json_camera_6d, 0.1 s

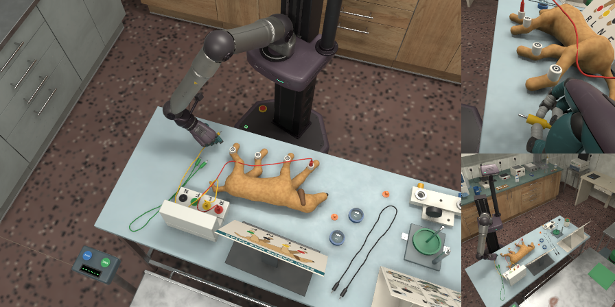R -55 -67 1766, 37 17 91, 66 64 -39, 1, tips 18 34 106, 19 56 108, 7 44 63, -10 41 57, -22 41 52. Camera 1547, -7 -47 -88
{"arm": {"position": [-0.055, -0.067, 1.766], "rotation": [0.649, -0.751, -0.120, 0.664, 0.637, -0.391], "gripper": 0.001, "thumb": [0.018, 0.034, 0.106], "index": [0.019, 0.056, 0.108], "middle": [0.007, 0.044, 0.063], "ring": [-0.010, 0.041, 0.057], "little": [-0.022, 0.041, 0.052]}}

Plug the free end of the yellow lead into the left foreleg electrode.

{"arm": {"position": [-0.055, -0.067, 1.765], "rotation": [0.651, -0.751, -0.116, 0.665, 0.636, -0.391], "gripper": 0.000, "thumb": [0.019, 0.043, 0.102], "index": [0.020, 0.048, 0.103], "middle": [0.007, 0.044, 0.063], "ring": [-0.010, 0.042, 0.057], "little": [-0.021, 0.042, 0.051]}}
